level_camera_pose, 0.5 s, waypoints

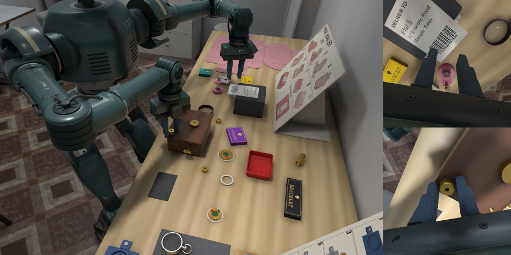R -54 563 672, 0 100 0, 86 0 51, 26. L 168 510 934, 0 100 0, -98 0 -21, 29. Base. Camera 646, 1 63 77, 100 -2 0
R486641418500600500586500551026 L542628484500600500402500479029 B500500500

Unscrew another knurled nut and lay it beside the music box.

R486641418500600500514500599009
